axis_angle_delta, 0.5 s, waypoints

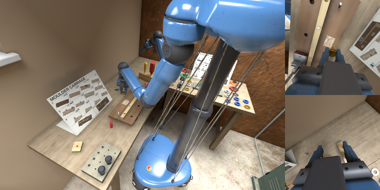R 465 -450 345, 59 -26 -76, -41 -91 0, 66. L 441 -14 148, 0 1 -100, 97 23 0, 24. Base. Camera 18 721 814, 26 -73 -63, -92 -39 8

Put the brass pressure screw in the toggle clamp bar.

right position: 0.1 -0.1 -0.1; rotation: 0.84 0.46 0.29 0.1
left position: -1.5 -15.2 1.7; rotation: -0.03 -0.02 1.00 12.9; gripper: 0.0
base: 0.0 0.0 0.0
